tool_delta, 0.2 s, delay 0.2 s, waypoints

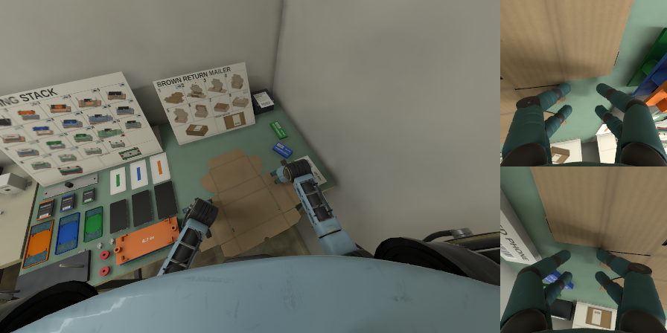R 145 700 385, -5 89 45, -89 17 -43, 35, tips 19 -26 131, 19 26 131, -19 25 131, -19 -26 131. L -205 701 215, -32 89 31, -89 -17 -43, 35, tips 19 25 131, 19 -26 131, -19 -25 131, -19 26 131. Base. Head -7 59. Camera 1578, 0 86 51, 100 0 0

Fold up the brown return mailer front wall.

R515497494501501503499t500500499i500500501m500500500r500500500 L503497499501500502499t500500500i500500500m500500500r500500500 B499500500 E499498
